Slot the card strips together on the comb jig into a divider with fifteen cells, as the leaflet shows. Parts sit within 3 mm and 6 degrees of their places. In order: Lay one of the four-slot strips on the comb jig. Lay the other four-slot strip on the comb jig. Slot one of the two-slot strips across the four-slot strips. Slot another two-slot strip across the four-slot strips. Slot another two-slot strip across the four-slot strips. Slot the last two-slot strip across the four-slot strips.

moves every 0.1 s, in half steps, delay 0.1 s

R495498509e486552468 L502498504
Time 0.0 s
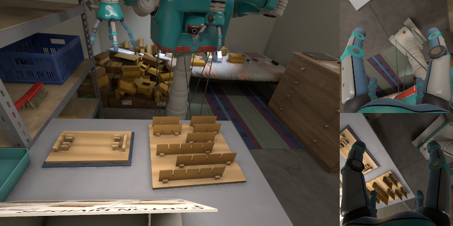C536 R452546418501600499594499534126t500427623i572500623m500572623r428500623e407481479 L548547451500600501407501463126t500573623i573500623m500427623r427500623e615504478

Re481560467 B503500505
R495498512 B509500517
R496498510500498500500 B516501535
R502498504 B523502550
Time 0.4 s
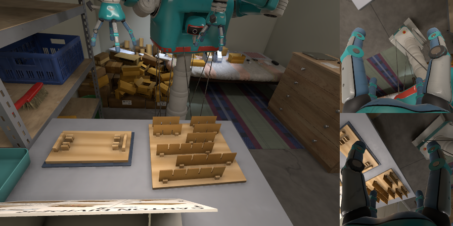C536 R459545411501600499592499540126t500427623i572500623m500572623r428500623e410483467 L553547450501600500409501458126t500573623i573500623m500427623r427500623e619505478

L511502494 B527505556
R509504484 B531506556
R512502487 B532504556
R504498498499500499500 B529504552
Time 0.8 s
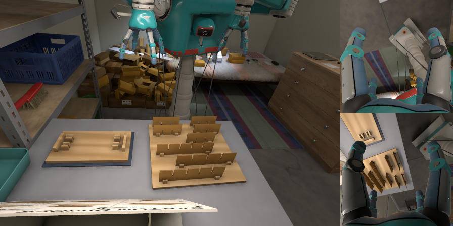C536 R493546386501600500581499558126t500427623i572500623m500572623r428500623e432490427 L578548443500600501420501440126t500573623i573500623m500427623r427500623e636505485

B524507534
R499496504 B518509514
R495496503 L496496502 B510510497
hold
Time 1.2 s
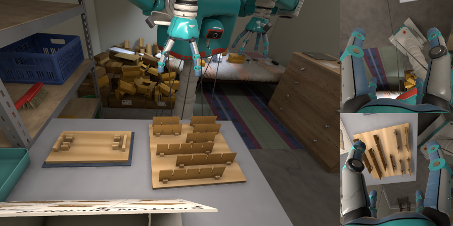C536 R512546375501600499575499566126t500427623i572500623m500572623r428500623e446491410 L590548440500600501426500433126t500573623i573500623m500427623r427500623e642505489

hold
hold
R504500498
hold
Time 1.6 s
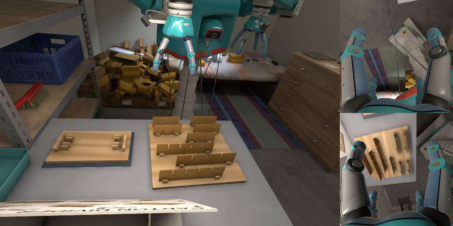C536 R509546376502600499576499565126t500427623i572500623m500572623r428500623e444490412 L588548440500600501425501434126t500573623i573500623m500427623r427500623e642505487

hold
hold
hold
hold
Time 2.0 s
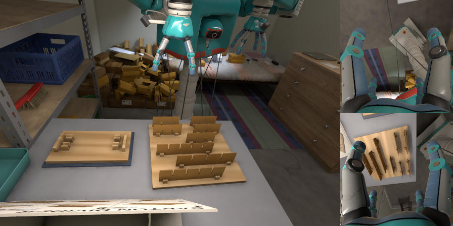C536 R508545376502600499576499565126t500427623i572500623m500572623r428500623e444490413 L587547440500600501425501434126t500573623i573500623m500427623r427500623e642505487

R500500500500502500500t500501500i499500500m500499500r501500500 B500500500
R504514493500516500500t500509500i491500500m500491500r509500500
R510532482500530500500t500512500i488500500m500488500r512500500
R517546475500540500500t500511500i489500500m500489500r511500500
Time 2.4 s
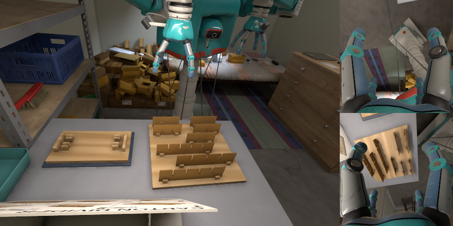C536 R509549374502600499583499556116t500435624i565500624m500565624r435500624e445496409 L587547440500600501425501434126t500573623i573500623m500427623r427500623e642505487

R521552471500546500500t500508499i490500499m500490499r510500499
R520552472500548500500t500506500i489500500m500489500r511500500
R518552474500548500500t500505500i489500500m500489500r511500500
R517552472499548501500t500506500i488500500m500488500r512500500
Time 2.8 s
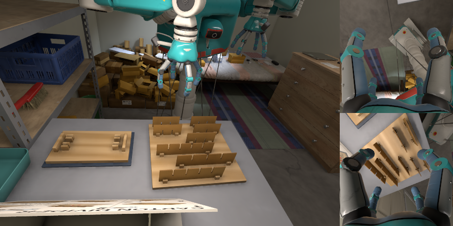C536 R514561368501600500597499523095t500444623i552500623m500552623r448500623e449511401 L587547440500600501425501434126t500573623i573500623m500427623r427500623e642505487

R518552471499548501500t500507500i489500500m500489500r511500500
R518552471500548500500t500508500i489500500m500489500r511500500
R518552471500548500500t500508500i488500500m500488500r512500500
R518552471500548500500t500508500i488500500m500488500r512500500
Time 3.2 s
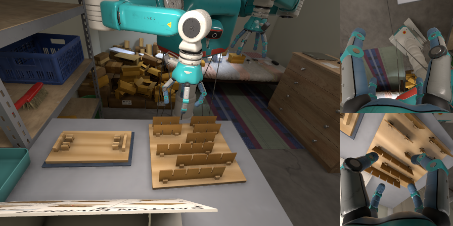C536 R518574361500600500599500486073t500453623i540500623m500540623r460500623e455522397 L588547440500600501425501434126t500573623i573500623m500427623r427500623e642505487

R520552472499548499500t500508500i488500500m500488500r512500500
R518552474499548499500t500512500i487500500m500487500r513500500
R517550472500546500500t500512500i487500500m500487500r513500500
R514544475500540500500t500512500i494500500m500494500r506500500
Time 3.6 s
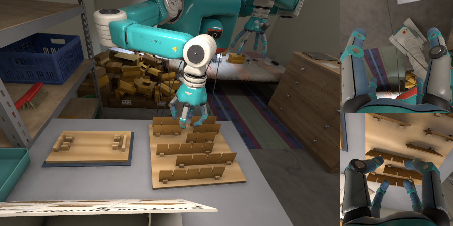C536 R522584355500600500589500455051t500463623i527500624m500527624r473500624e459529395 L588547440500600501425501434126t500573623i573500623m500427623r427500623e642505487

R513534482499532501500t500513500i494500500m500494500r506500500
R508518491499518501500t500513500i496500500m500496500r504500500
Rt500508497i485500494m500485494r515500494
Rt500503499i498500499m500498499r502500499
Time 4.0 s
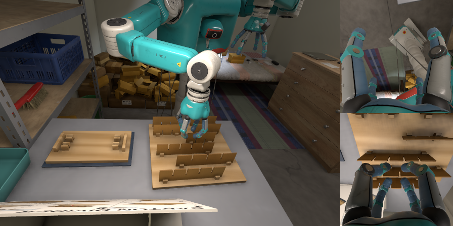C536 R524591352500600500579500439025t500480623i518500623m500518623r482500623e465535393 L588547440500600501425501434126t500573623i573500623m500427623r427500623e642505487

Rt500502500
hold
Rt500501501
R499496501i501500501m500501501r499500501
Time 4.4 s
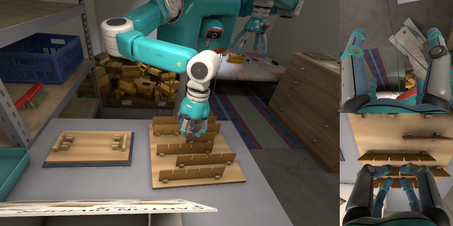C536 R524591352500600500579500439023t500481623i518500622m500518622r482500622e464535393 L588547440500600501425501434126t500573623i573500623m500427623r427500623e642505487

R499494501
hold
hold
hold
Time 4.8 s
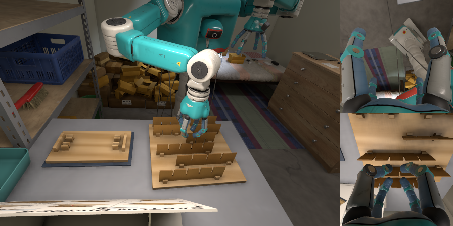C536 R524590352500600500579500439024t500481623i519500623m500519623r481500623e464535393 L588547440500600501425501434126t500573623i573500623m500427623r427500623e642505487

R499512501
R499530504
R499544507501502499500
R500548506
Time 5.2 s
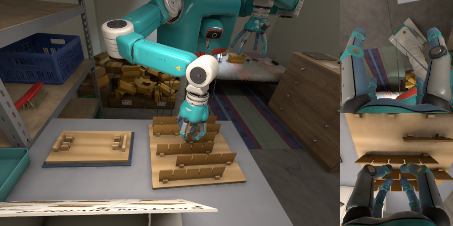C536 R524595352500600500579500439024t500481623i519500623m500519623r481500623e464537393 L588547440500600501425501434126t500573623i573500623m500427623r427500623e642505487

R499546504
R499540501t500504500i495500500m500495500r505500500
R500530503t500505500
R500522503t500505500i494500500m500494500r506500500
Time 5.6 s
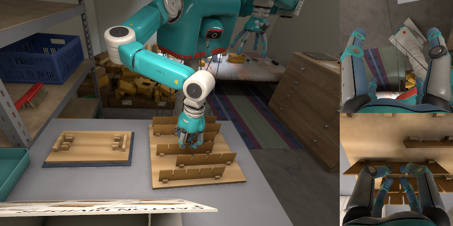C536 R524606353500600501579500438019t500484623i516500624m500516624r484500624e466542394 L588547440500600501425501434126t500573623i573500623m500427623r427500623e642505487

R499510501t500505500i494500500m500494500r506500500
R499502501t500505500i494500500m500494500r506500500
Rt500505500i494500500m500494500r506500500
Rt500505500i494500500m500494500r506500500
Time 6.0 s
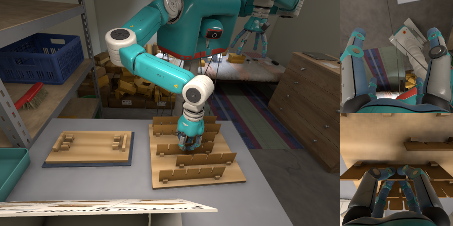C536 R524608353500600500579500438008t500489623i511500624m500511624r489500624e466543395 L588547440500600501425501434126t500573623i573500623m500427623r427500623e642505487

Rt500501499i497500498m500497498r503500498
Rt500507496i489500493m500489493r511500493
Rt500512492i481500487m500481487r519500487
Rt500516490i477500484m500477484r523500484
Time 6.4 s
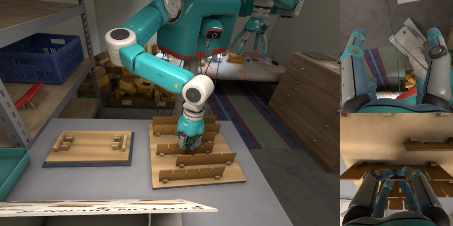C536 R524608353500600500579500438003t500491623i508500623m500508623r492500623e466543395 L588548440500600501425501434126t500573623i573500623m500427623r427500623e642505487

R499494501t500514491m500479485r521500485
R499478501r521500486
R497456500
R493432499
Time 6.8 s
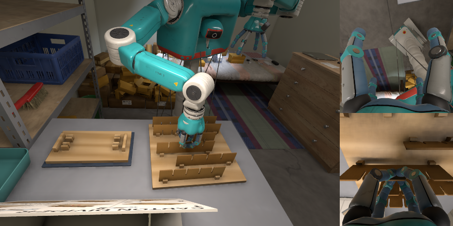C536 R524603353500600501579500438002t500492622i508500623m500507622r493500622e465541394 L588548440500600501425501434126t500573623i573500623m500427623r427500623e642505487

R482414500
R443418500
R406436499500502500500
R382464499e426426538
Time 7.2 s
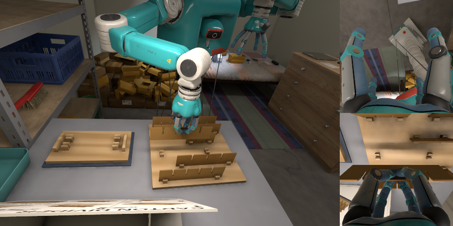C536 R516588352500600500579500438002t500492622i508500623m500507622r493500622e459533395 L588548440500600501425501434126t500573623i573500623m500427623r427500623e642505487

R371486497500502500500e426422547
R367498496500502500500e442418547
R368500497e457416545
R368496497500502500500
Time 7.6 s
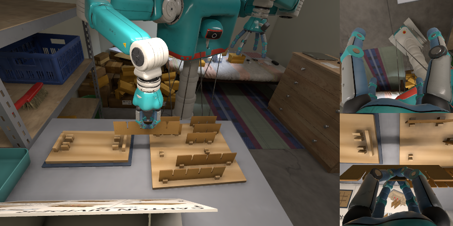C536 R488586351500600500578500437002t500492622i508500623m500507622r493500622e444516405 L587548440500600501425501434126t500573623i573500623m500427623r427500623e642506487

R367500499
R368502497500502500500
R372504496501504501500
R389520498
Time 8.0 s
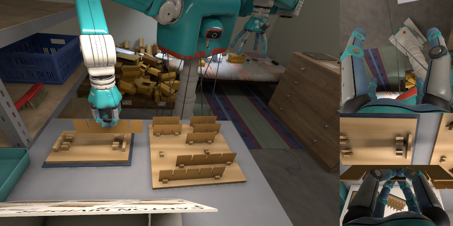C536 R456587350500600500576500435002t500492622i508500623m500507622r493500622e443496411 L588547440500600501425501434126t500573623i573500623m500427623r427500623e642505487

R411538501
R446544503500500500500
R480536501
R496520499499500501500
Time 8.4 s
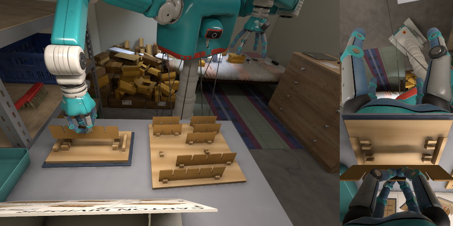C536 R443596350501600500576500435002t500492622i508500623m500507622r493500622e439503412 L587547440500600501425501434126t500573623i573500623m500427623r427500623e642505487

hold
hold
hold
R507508507499500499500
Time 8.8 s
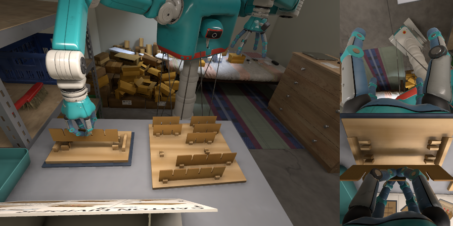C536 R443597350500600500576500435002t500492622i508500623m500507622r493500622e439504412 L588547440500600501425501434126t500573623i573500623m500427623r427500623e642505487

R513520509
R509522508
R503520503
R500520500
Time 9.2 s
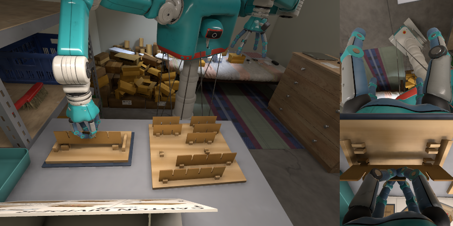C536 R445601351500600499576499435002t500492622i508500623m500507622r493500622e438507412 L588547440500600501425501434126t500573623i573500623m500427623r427500623e642505487

R500518500
R499520501
R499518501
hold
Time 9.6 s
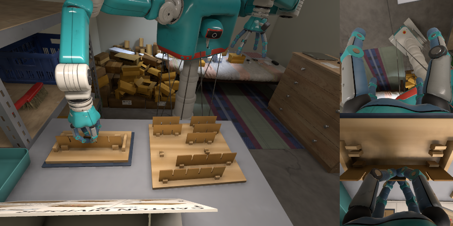C536 R445606351501600499576499435002t500492622i508500623m500507622r493500622e437512412 L588547440500600501425501434126t500573623i573500623m500427623r427500623e642505487

R500500500
hold
hold
Rt500510494i484500490m500484491r516500491
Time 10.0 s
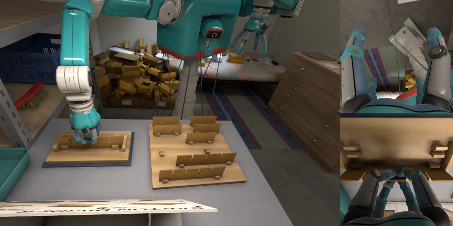C536 R445606351500600499576499435002t500492622i508500622m500507622r493500622e437512411 L588547440500600501425501434126t500573623i573500623m500427623r427500623e642505487

R499498501t500504498i494500497m500494497r506500497
Rt500499500i501500500m500501500r499500500
Rt500498500i502500500m500502500r498500500
Rt500497500i503500500m500503500r497500500
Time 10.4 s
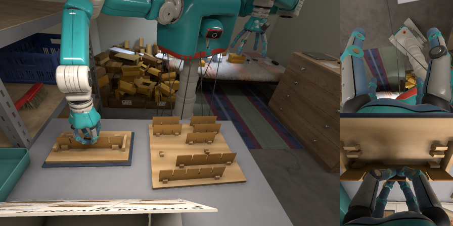C536 R445606351500600499576499435005t500490623i510500623m500509623r491500623e437512411 L588547440500600501425501434126t500573623i573500623m500427623r427500623e642505487

Rt500496500i504500500m500504500r496500500
Rt500491500i509500500m500509500r491500500
R499494501t500492500i509500500m500509500r491500500
R500480500t500495500i506500500m500506500r494500500
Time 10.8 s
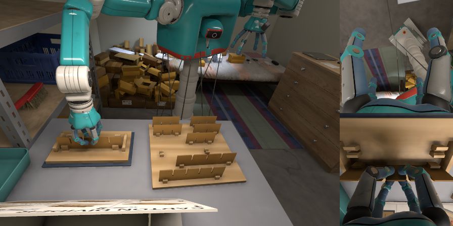C536 R445606351500600499576499435020t500483623i516500623m500516623r484500623e437512412 L588547440500600501425501434126t500573623i573500623m500427623r427500623e642505487

R503460500
R513436498
R531422493
R567436482500498500500
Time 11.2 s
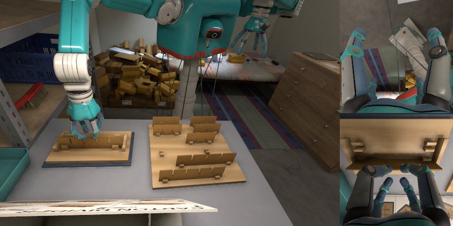C536 R448594350500600499576499435024t500481623i519500623m500519623r481500623e440501411 L588547440500600501425501434126t500573623i573500623m500427623r427500623e642505487

R599460473
R617480465500498500500
R620492465500498500500
R623496465500498500500
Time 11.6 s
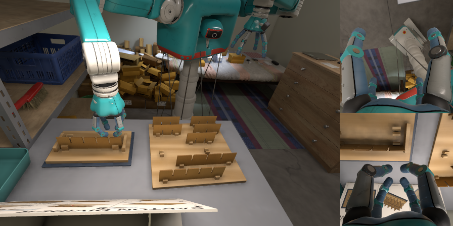C536 R469589344500600499577499436024t500481623i519500623m500519623r481500623e440509409 L587547440500600501425501434126t500573623i573500623m500427623r427500623e642505487

R623498465
R623498465499498499500
R624496466
R621496467500498500500
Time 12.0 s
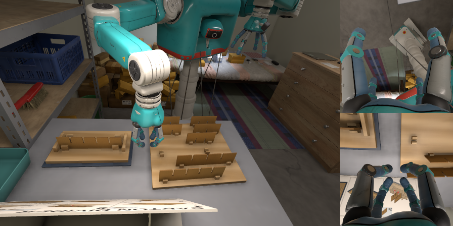C536 R499589336501600500578499437024t500481623i519500623m500519623r481500623e457530396 L588547440500600501425501434126t500573623i573500623m500427623r427500623e642505487

R620498468500498500500
R609504471499498501500
R591510477
R560518484499498499500
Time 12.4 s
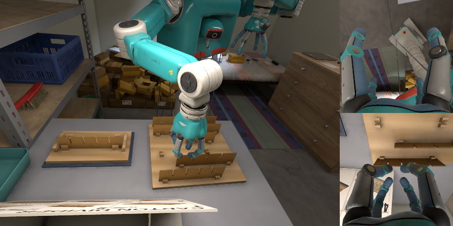C536 R523590329500600500579501438024t500481623i519500623m500519623r481500623e480536388 L588548440500600501425501434126t500573623i573500623m500427623r427500623e642505487

R532522491
R511514497
hold
hold
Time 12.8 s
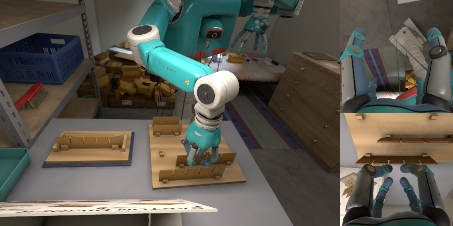C536 R527593328500600500579500439024t500481623i519500623m500519623r481500623e485537387 L588547440500600501425501434126t500573623i573500623m500427623r427500623e642505487

hold
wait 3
R497498503
hold
hold
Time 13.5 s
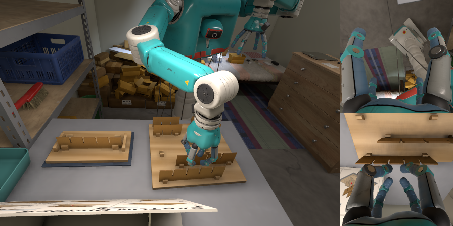C536 R527594328500600500579500439024t500481623i519500623m500519623r481500623e485537387 L588548440500600501425501434126t500573623i573500623m500427623r427500623e642505487

hold
R499516501
R499536501t500503500i497500500m500497500r504500500e507512501
R500548503t500504500i496500500m500496500e509516502
R500548500i496500500m500496500r504500500
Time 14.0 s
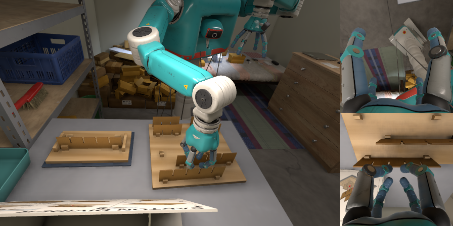C536 R527599328500600500579500439022t500482623i518500623m500518623r483500623e486540388 L588548440500600501425501434126t500573623i573500623m500427623r427500623e642505487

R499540501t500504500i495500500m500495500r505500500
R499528501t500504500i495500500m500495500r505500500
R499512501t500504500i495500500m500495500r505500500
Rt500504500i495500500m500495500r505500500
